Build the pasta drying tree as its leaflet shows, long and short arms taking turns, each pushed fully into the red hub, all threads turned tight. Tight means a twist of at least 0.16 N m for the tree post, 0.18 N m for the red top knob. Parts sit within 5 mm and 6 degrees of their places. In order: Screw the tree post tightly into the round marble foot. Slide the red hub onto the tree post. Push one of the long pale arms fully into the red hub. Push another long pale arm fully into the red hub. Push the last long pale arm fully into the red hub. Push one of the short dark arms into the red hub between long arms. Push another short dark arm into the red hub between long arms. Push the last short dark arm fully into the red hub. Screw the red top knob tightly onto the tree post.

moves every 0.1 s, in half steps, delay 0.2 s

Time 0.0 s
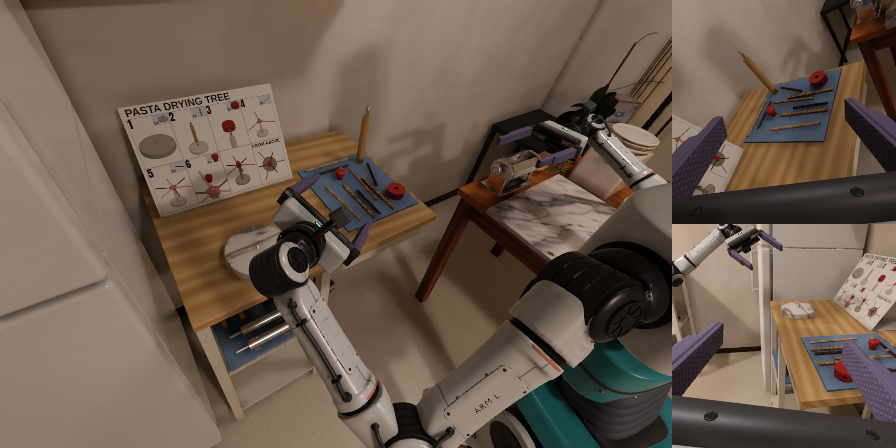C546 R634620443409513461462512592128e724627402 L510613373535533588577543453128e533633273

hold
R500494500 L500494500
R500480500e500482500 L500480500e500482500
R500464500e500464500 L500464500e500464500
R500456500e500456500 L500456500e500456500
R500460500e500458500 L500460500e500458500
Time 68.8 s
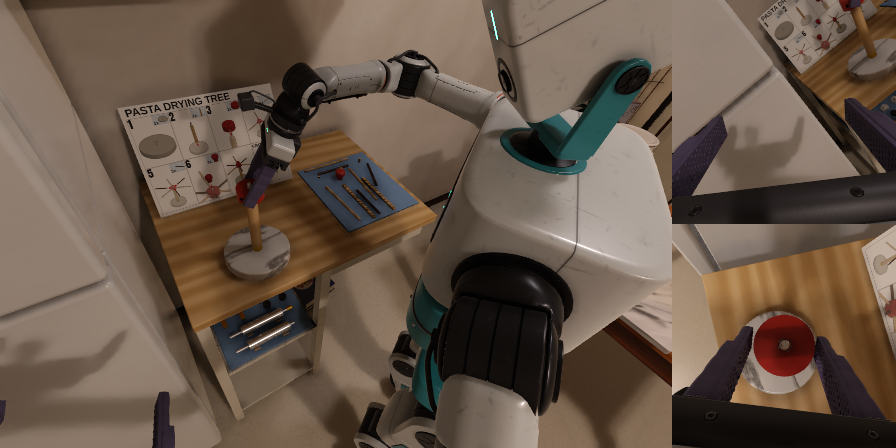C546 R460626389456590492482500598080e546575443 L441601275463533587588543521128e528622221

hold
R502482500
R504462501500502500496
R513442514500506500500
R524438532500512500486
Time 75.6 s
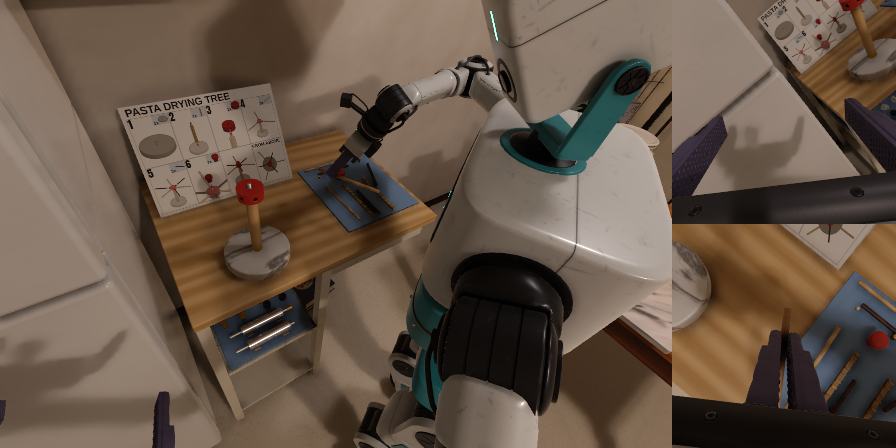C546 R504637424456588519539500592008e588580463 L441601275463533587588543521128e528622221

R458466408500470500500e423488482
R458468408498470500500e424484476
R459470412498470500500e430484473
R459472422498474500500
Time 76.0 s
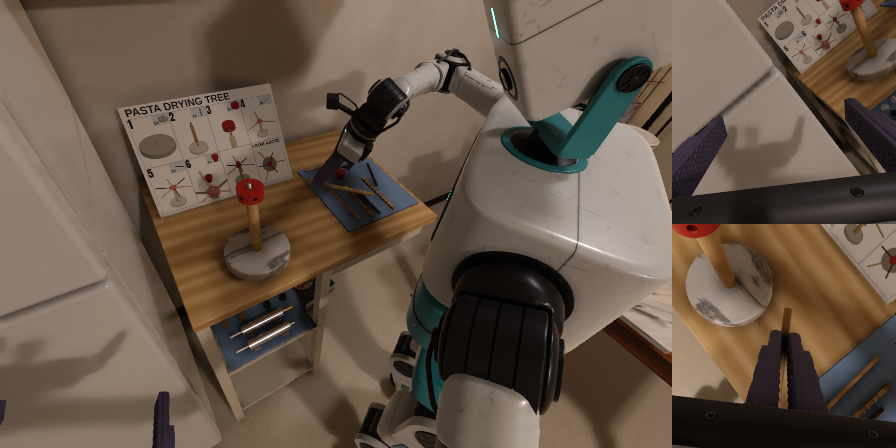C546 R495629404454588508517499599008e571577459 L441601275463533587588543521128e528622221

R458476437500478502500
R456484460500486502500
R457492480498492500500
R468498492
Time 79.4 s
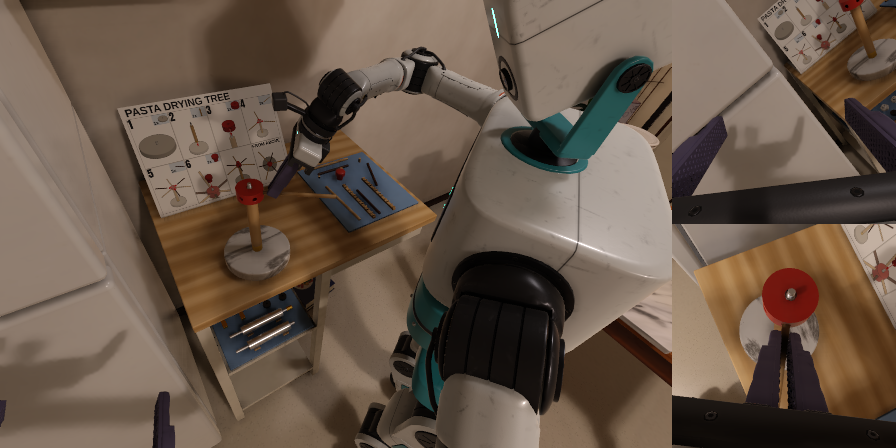C546 R473624389452588500499500600008e551574447 L441601275463533587588543521128e528622221

hold
hold
R498500500500500500522
hold
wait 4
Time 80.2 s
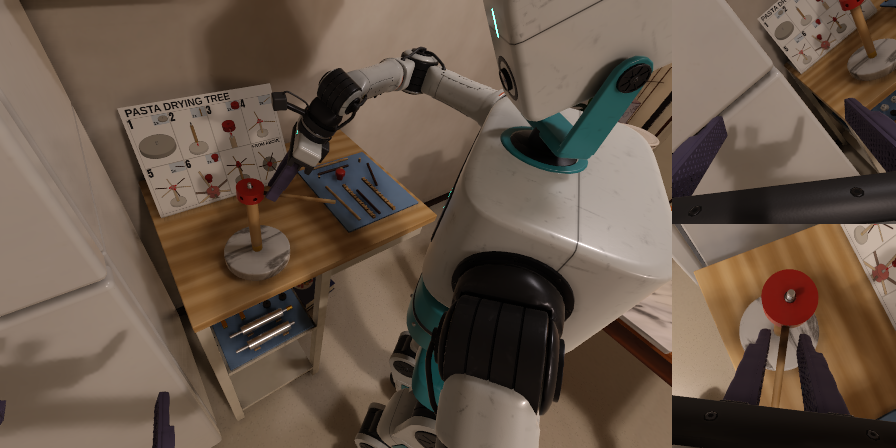C546 R473624389452588500499500600030e551574447 L441601275463533587588543521128e528622221

R502480500
R503462504500502500500
R516466519500510500500
R534484540500518500500
R548512558500526500500
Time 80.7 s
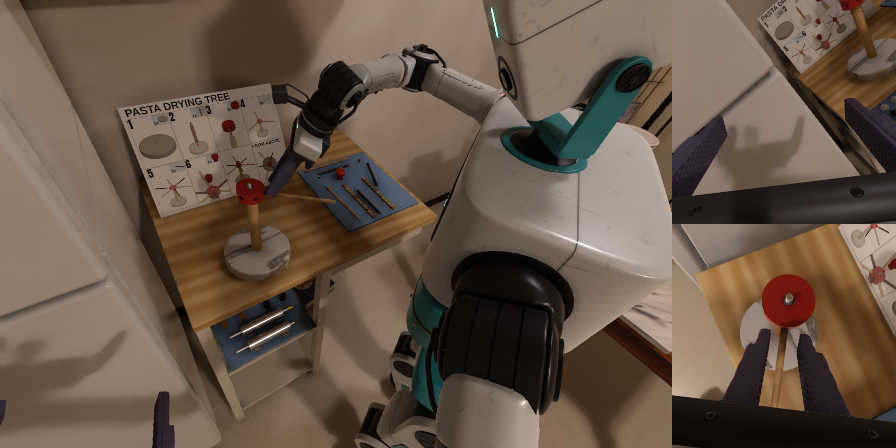C546 R473618390452588501501500600030e552571448 L441601275463533587588543521128e528622221

R555538567500532500500
R560552570500532498500
R560554570500532498503
R560556568500534500500
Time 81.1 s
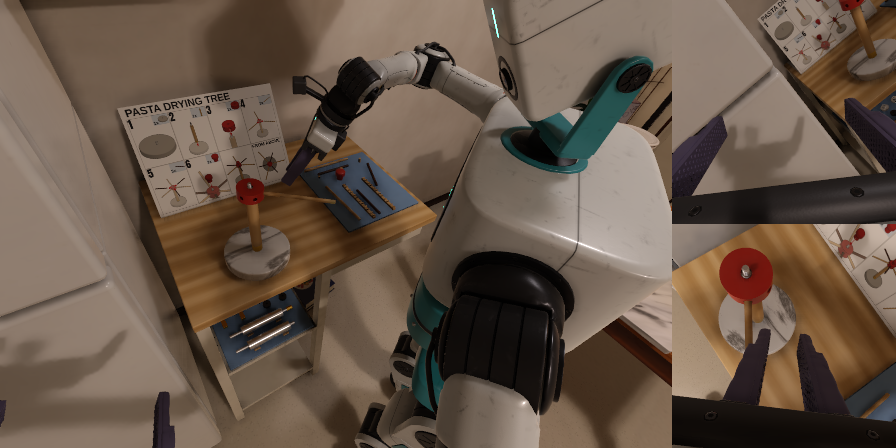C546 R484623403453588510522500598030e563575455 L441601275463533587588543521128e528622221

R557558567500534500500
R557558565500534498500e556520518
R557560565502534498500e554518514
R555562565502532500500e555518512
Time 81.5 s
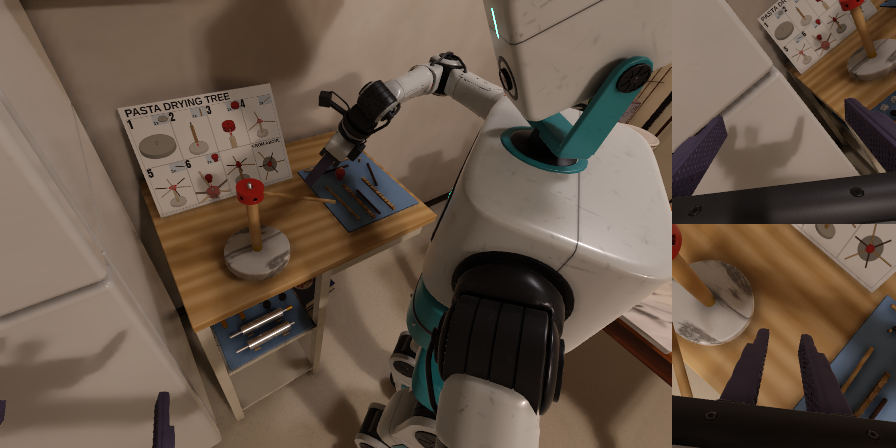C546 R497635418457588521546501589033e577581460 L441601275463533587588543521128e528622221

R555564563500532500500
R554564561500532500500
R554564557500532498500
R544566549500528498500
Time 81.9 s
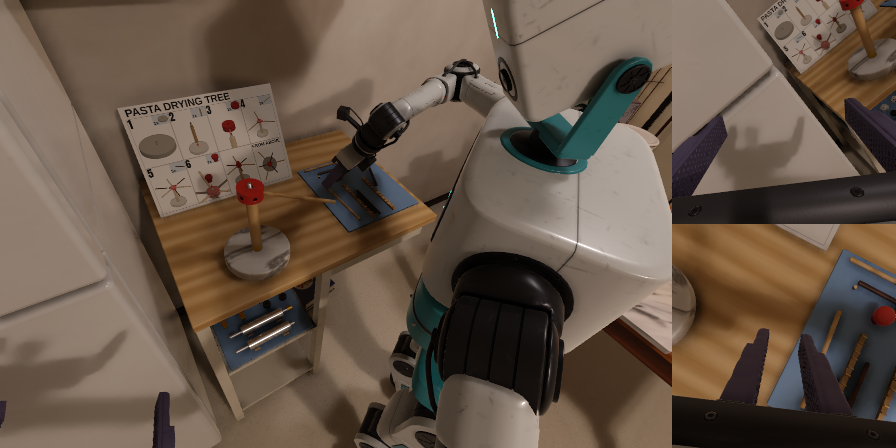C546 R509649432464588531567501575033e590585463 L441601275463533587588543521128e528622221

R531564537500520500500
R520556521500512500500
R510546510
R503532504
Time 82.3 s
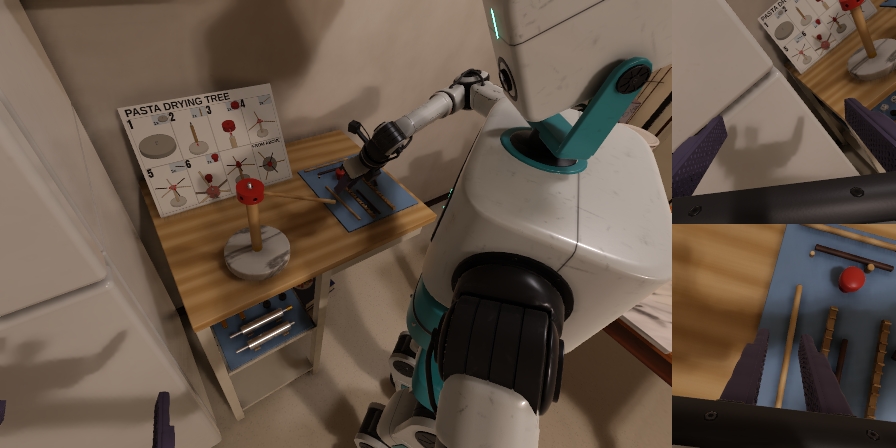C546 R518664442471588537579500561033e596590462 L441601275463533587588543521128e528622221

R500520502
R502510500
hold
hold
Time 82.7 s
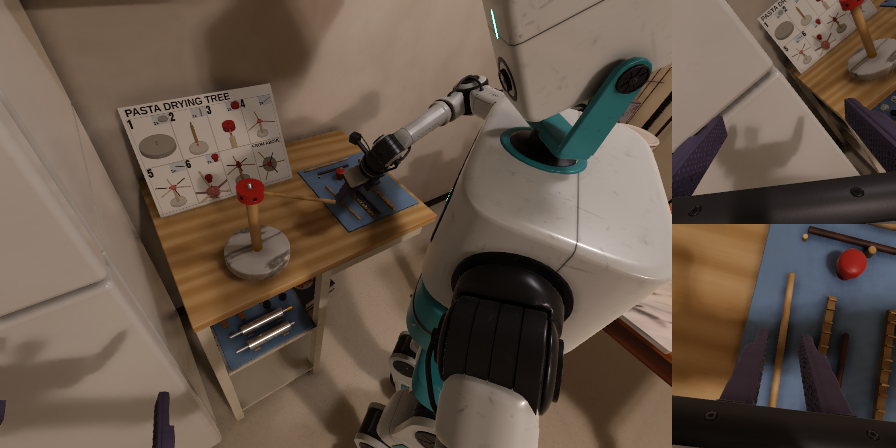C546 R519670443472588537580500560033e596592462 L441601275463533587588543521128e528622221

hold
R498510498500502500500
R497522496500504500500
R499526496
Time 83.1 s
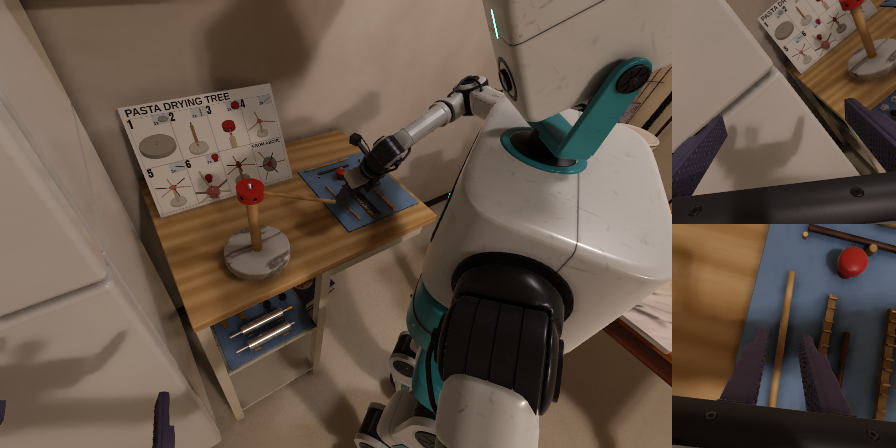C546 R519671443472588538580500560033e596593462 L441601275463533587588543521128e528622221

R500522498e491504498
R500516500
R500510500
R500506500
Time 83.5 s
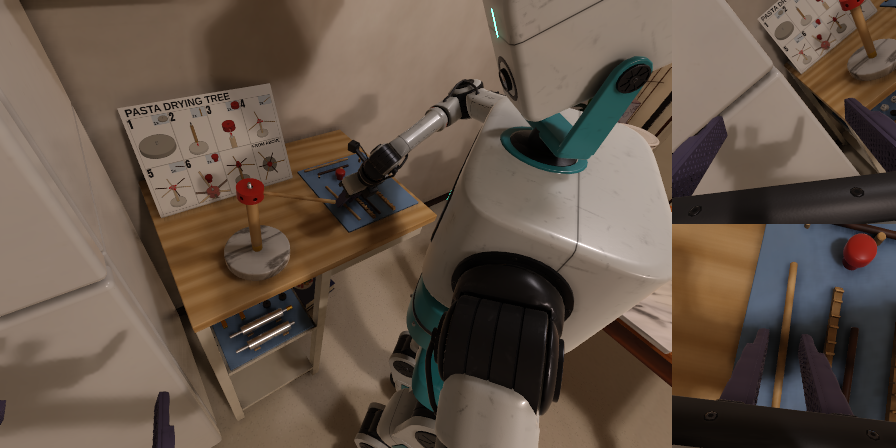C546 R519676442472588538581500559033e594594461 L441601275463533587588543521128e528622221

R500502500
R500502500500500500467
hold
hold
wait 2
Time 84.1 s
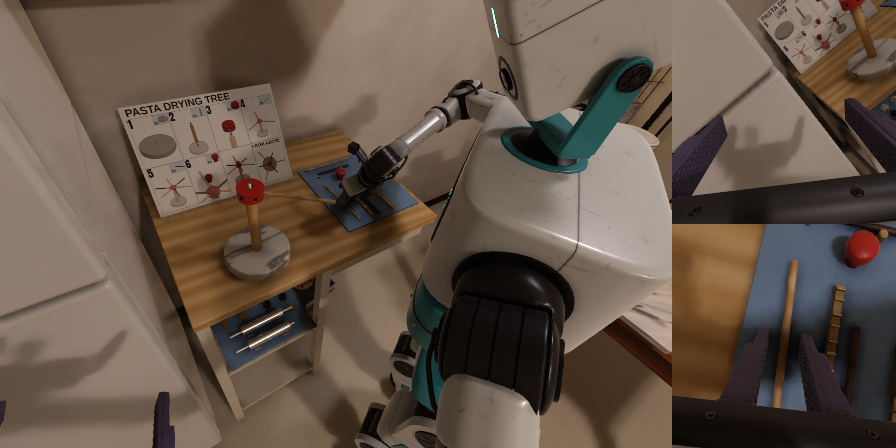C546 R519676442472588538581500559023e594594461 L441601275463533587588543521128e528622221

hold
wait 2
R500482500
R498458500
R489436498
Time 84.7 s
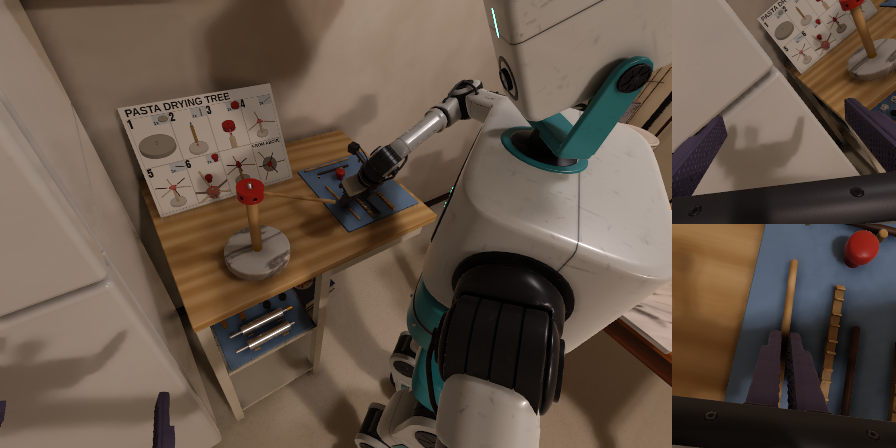C546 R519676442472588538581500559008e594594461 L441601275463533587588543521128e528622221

R476426492
R455426486502502500500
R435432482502504500500e426480494
R427436477
